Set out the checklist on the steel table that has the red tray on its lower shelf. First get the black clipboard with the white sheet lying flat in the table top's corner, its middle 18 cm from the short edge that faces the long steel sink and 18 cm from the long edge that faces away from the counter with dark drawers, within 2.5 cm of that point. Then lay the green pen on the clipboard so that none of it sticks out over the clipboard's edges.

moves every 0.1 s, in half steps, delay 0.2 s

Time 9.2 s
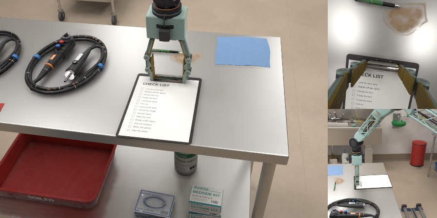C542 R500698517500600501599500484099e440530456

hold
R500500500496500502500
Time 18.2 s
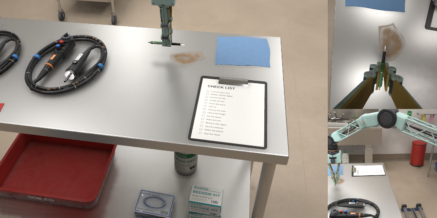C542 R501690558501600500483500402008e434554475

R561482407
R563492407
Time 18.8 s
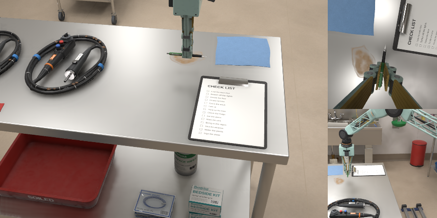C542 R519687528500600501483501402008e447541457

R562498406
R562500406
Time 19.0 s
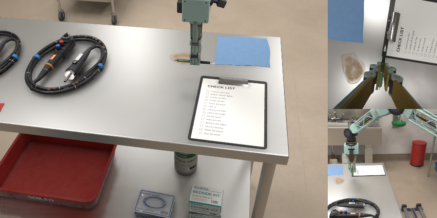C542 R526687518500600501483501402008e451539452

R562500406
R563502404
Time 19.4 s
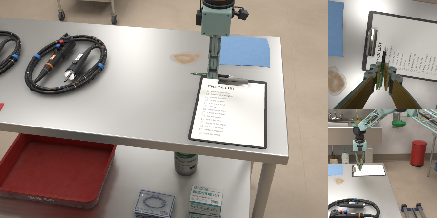C542 R539687497499600501483501402008e459537440

R547546427
R530554454
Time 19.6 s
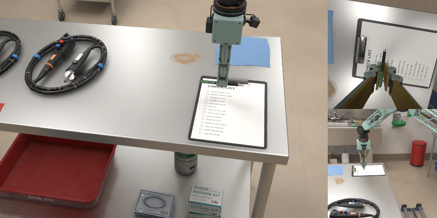C542 R545689488499600501483501402008e463538434

R512548482
R503532497
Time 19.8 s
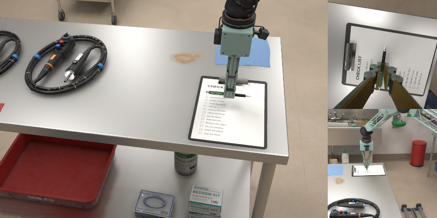C542 R549695482498600501483501402008e467542431

R500522500
R499510502
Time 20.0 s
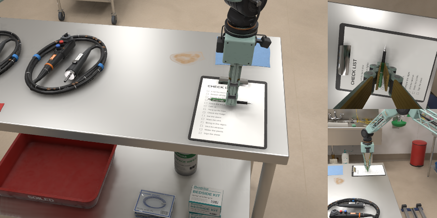C542 R549699482499600500483500402008e468545432

R499504502501500498512
hold
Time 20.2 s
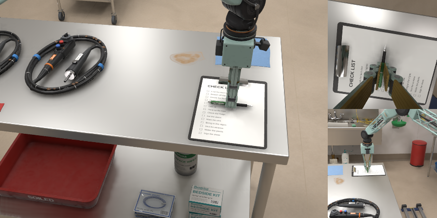C542 R549700482500600500483500402008e468545432

hold
hold
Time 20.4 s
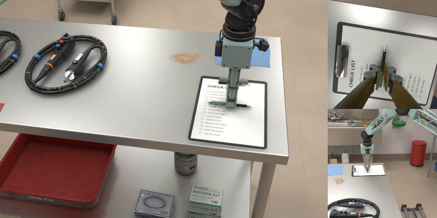C542 R549700482500600500483500402019e468545432

hold
hold
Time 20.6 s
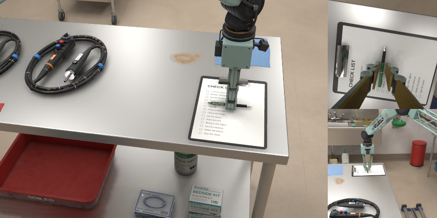C542 R549700482500600500483500402020e468545432

R500488500
R500474500
R500450500
R500434500499500502540
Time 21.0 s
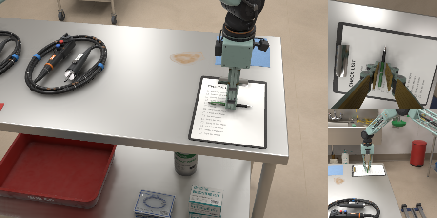C542 R549699482500600500483500402020e467543432

R500416500499500502540
R500408500499500502540
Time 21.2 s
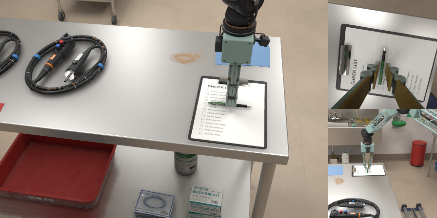C542 R549693482501600501483501402020e465539431

R500412500499500502540
R500424500499500502540
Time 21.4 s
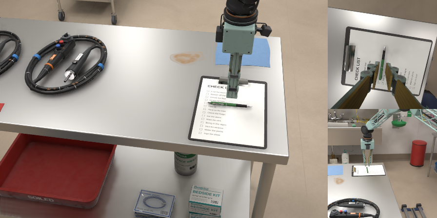C542 R549683482501600500483500402026e463533430

R500446500499500502540
R500466500499500502540
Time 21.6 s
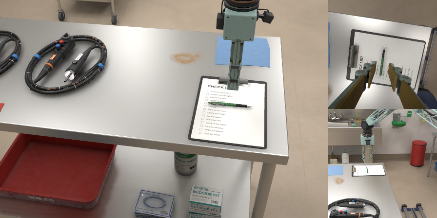C542 R549674482501600500483501402053e461528428

R502486501499500502540
R500496500499500502540
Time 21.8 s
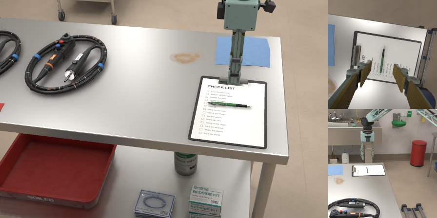C542 R549669482501600500483500402082e460526428

R500502500500500500540
R500500500500500500540
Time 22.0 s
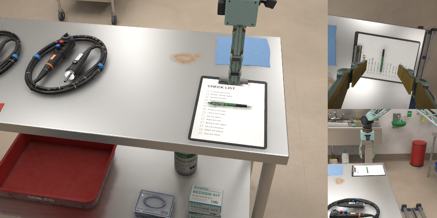C542 R549667482500600500483500402111e460526428

R500500500500500500540
R500502500500500500529
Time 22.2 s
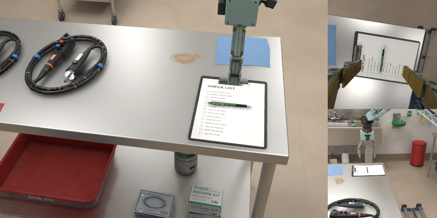C542 R549668482500600500483500402140e460526428

hold
hold
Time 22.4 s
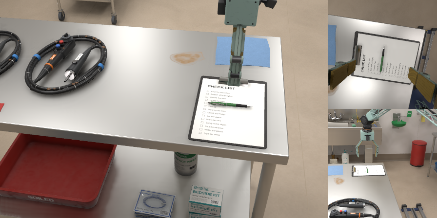C542 R549668482500600500483500402168e460526428

hold
hold
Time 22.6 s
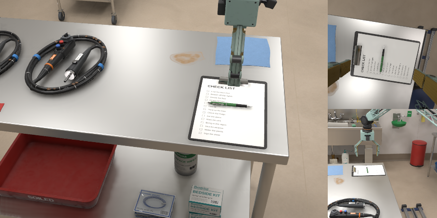C542 R549668482500600500483500402176e460526428

hold
hold
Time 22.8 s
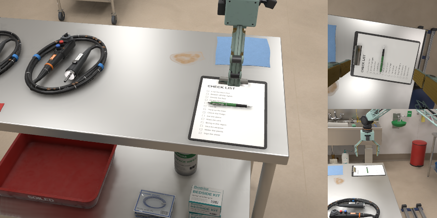C542 R549668482500600500483500402176e460526428

hold
hold
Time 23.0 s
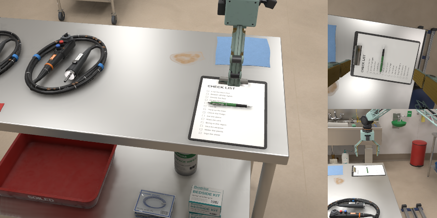C542 R549668482500600500483500402176e460526428

hold
hold
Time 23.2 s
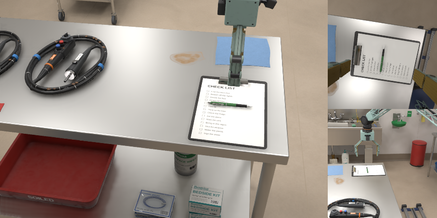C542 R549668482500600500483500402176e460526428

hold
hold
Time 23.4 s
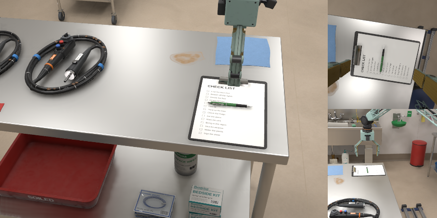C542 R549668482500600500483500402176e460526428

done
